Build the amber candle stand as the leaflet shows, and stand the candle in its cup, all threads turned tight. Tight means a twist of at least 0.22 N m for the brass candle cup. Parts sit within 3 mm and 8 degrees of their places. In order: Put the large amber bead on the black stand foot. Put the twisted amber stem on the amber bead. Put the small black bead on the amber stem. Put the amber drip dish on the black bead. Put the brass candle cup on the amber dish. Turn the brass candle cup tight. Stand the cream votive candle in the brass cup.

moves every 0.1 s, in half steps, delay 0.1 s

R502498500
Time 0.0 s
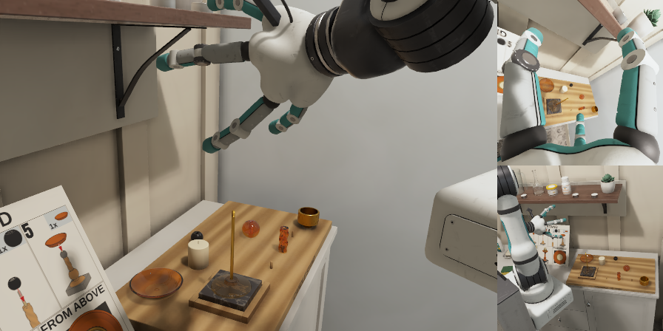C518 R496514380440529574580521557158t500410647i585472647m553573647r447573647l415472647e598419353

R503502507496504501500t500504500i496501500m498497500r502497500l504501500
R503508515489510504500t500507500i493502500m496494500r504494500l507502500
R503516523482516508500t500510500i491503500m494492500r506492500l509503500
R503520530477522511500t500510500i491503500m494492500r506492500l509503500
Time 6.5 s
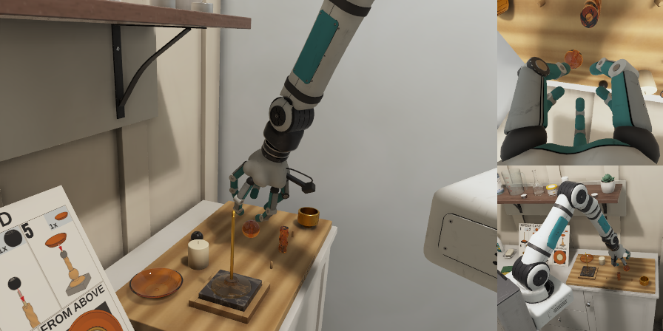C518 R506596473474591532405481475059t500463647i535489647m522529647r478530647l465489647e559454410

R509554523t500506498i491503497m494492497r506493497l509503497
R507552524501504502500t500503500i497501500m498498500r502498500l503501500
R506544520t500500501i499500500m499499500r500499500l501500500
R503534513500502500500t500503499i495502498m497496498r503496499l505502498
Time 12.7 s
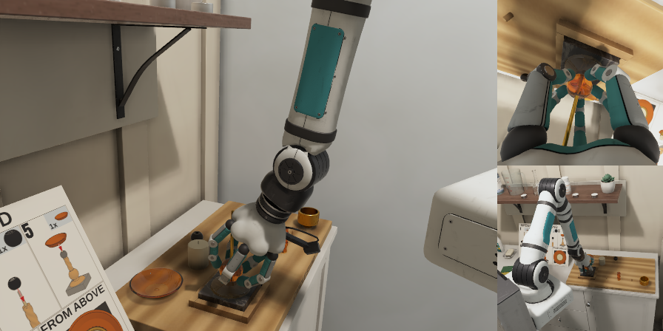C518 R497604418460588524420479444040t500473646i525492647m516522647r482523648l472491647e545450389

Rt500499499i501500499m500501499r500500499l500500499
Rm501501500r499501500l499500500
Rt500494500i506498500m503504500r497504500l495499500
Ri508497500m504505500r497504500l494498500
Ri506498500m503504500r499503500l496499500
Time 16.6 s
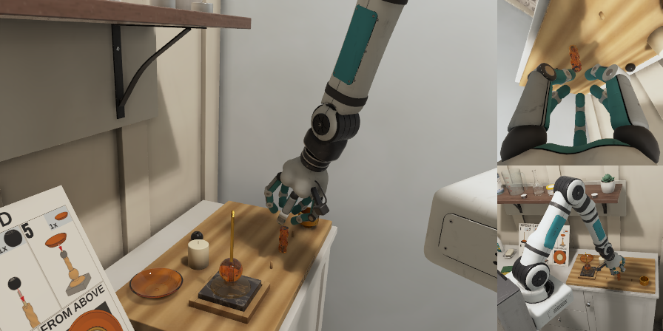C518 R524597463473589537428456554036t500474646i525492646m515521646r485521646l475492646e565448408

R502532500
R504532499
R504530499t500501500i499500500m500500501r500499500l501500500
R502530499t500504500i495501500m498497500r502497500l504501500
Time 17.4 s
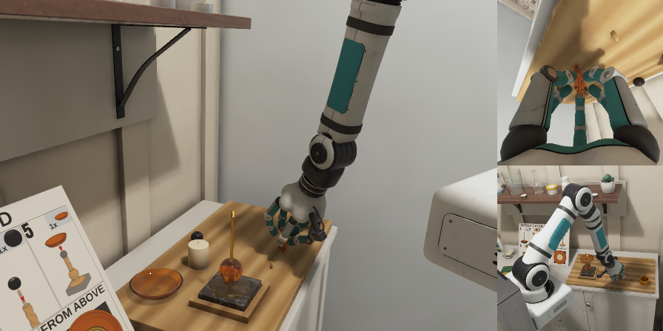C518 R524609463473589537428456554028t500478646i520493647m513518647r487518646l479493646e561456413

Rt500504500i495502500m497496500r502496500l505501500
Rt500504500i495502500m497496500r502496500l505501500
Rt500499500i500500499m500499500r499500500l505501500
R502496499t500501499i497501498m498497498r502498498l502501499
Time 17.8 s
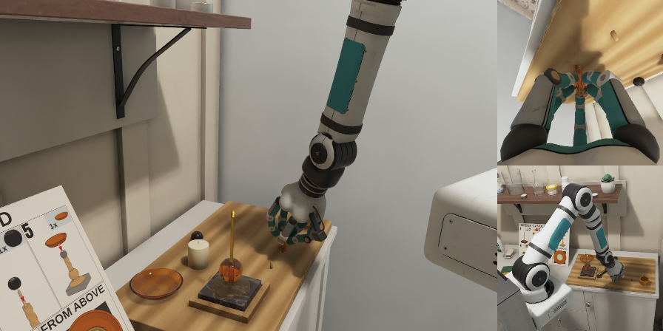C518 R524608463473589537428456554021t500482647i516495648m511515647r488516647l483495647e561456413

R502480500t500506497i490503495m494492495r506492495l508503495
R500460498t500511495i484505491m490487491r510487492l514505491
R495442488498498500500t500509495i485505492m491488492r508489493l513504492
R484434474497494497500t500509495r508489493
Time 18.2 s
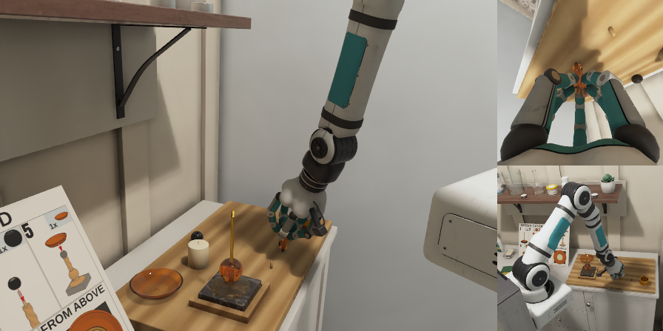C518 R524604463473589537428456554018t500483646i515495647m510513647r489514646l485495646e563453411

R470430452493488494500i484505491m491488492l514505492
R458430435490484491500t500510495r509489493
R453430427492480492500t500511494i482506489m490486490r510487491l516506490
R452430425495480495500t500512494i481506489m489485490r511487491l517506490
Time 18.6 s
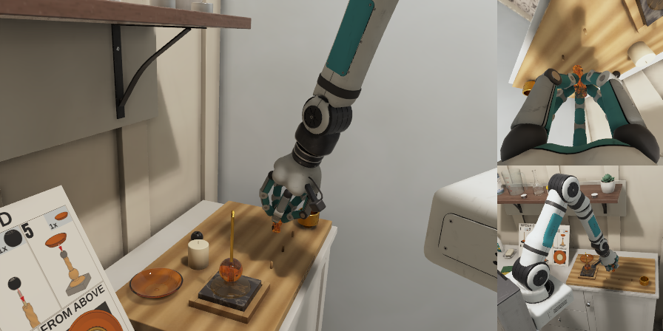C518 R518590453474592530423461550017t500483646i515495647m510513646r489513646l485495646e565442400

R453428421495480497500
R453428419495480495500i481506488m489486490
R453430421497478497500
R455436422497478497500
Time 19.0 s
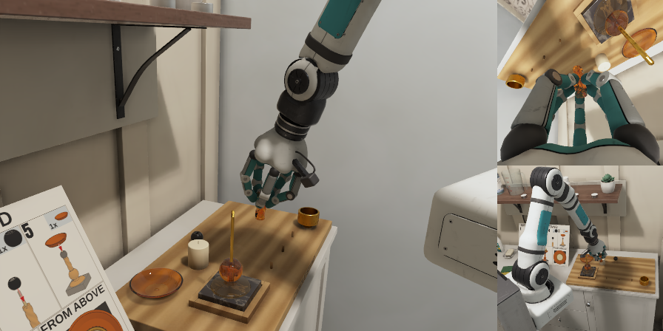C518 R508575437473593523415466539017t500484646i515495647m510513646r490513646l485495646e569432385

R457442428497480497500
R461452437498482500500
R474474455498488500500
R486494474498492500500
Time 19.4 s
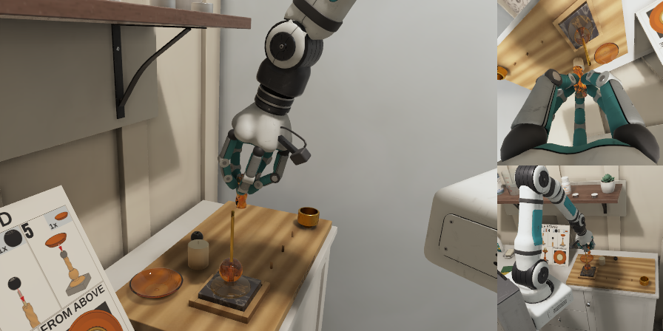C518 R499563422472594518409468527017t500484646i515495647m509513646r490513646l485495646e573427375

R495502488
hold
hold
Rt500512493i480505488l516506490
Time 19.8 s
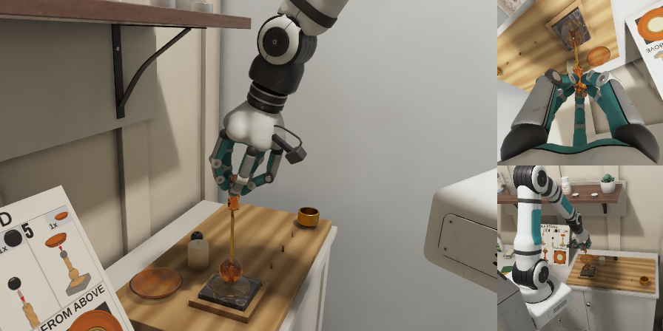C518 R496563418472594517408468524017t500484646i515495647m509513646r490513646l485495646e572427374

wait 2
R502498500
R502500500
R502502500
R502506500
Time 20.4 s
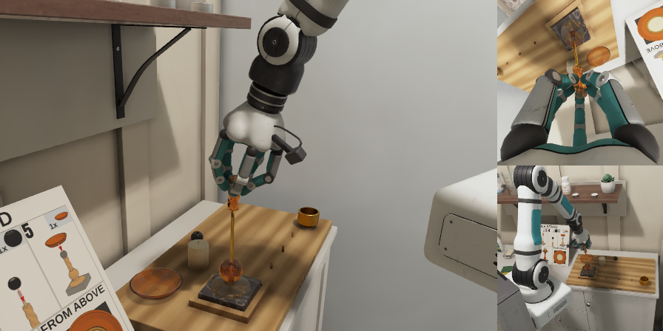C518 R496563418472594517408468524017t500484646i515495647m509513646r490513646l485495646e572427374

R502508500
R502510500
R502506499
R502502499
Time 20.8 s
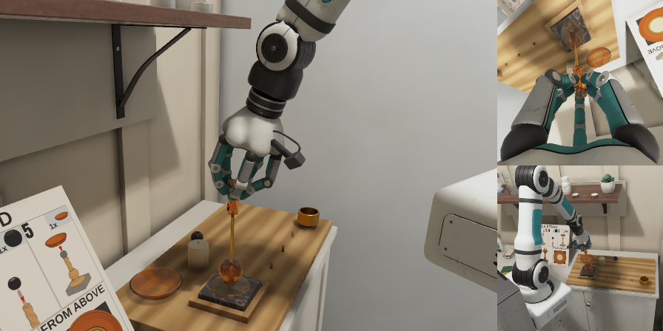C518 R496565418472595516408468524017t500484646i515495647m509513646r490513646l485495646e571428375

hold
R504498501
hold
R504506501
R502518499
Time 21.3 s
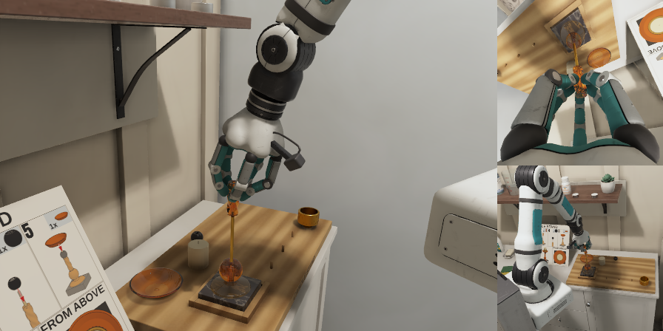C518 R496566418472594517408468524017t500484646i515495647m509513646r489513646l485495646e570428375

R502536499
R502552500
R504560501i480506487r511488492
R504562501
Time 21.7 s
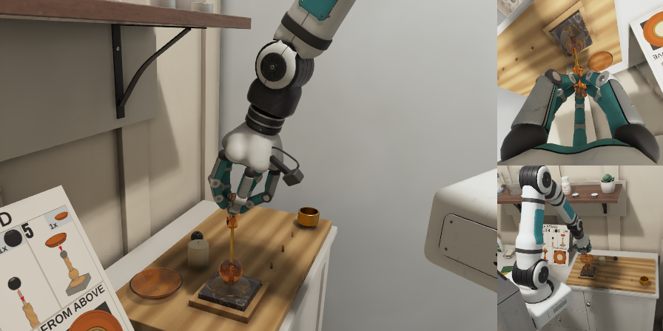C518 R496575418472595516408469524017t500484646i515495647m509513646r490513646l485495646e563433379

R502556500
R502546500
R502532499
R502520499
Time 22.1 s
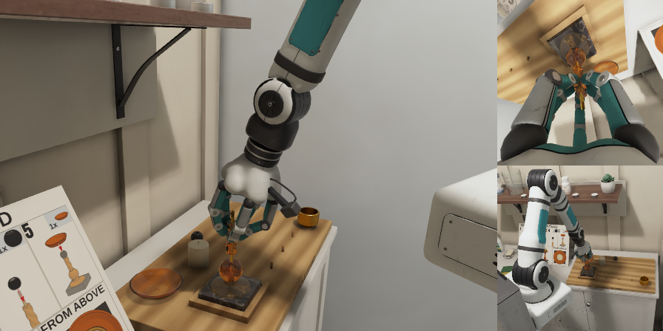C518 R496586418472595516408469524017t500484646i515495647m509513646r490513646l485495646e557437383

R504512501t500506497i489503494m494493496r506494496l508503496
R504504501t500499500i499500500m500499500r500499500l501500500
Ri501500500m500501500r500501500l499500500
Rr500501500
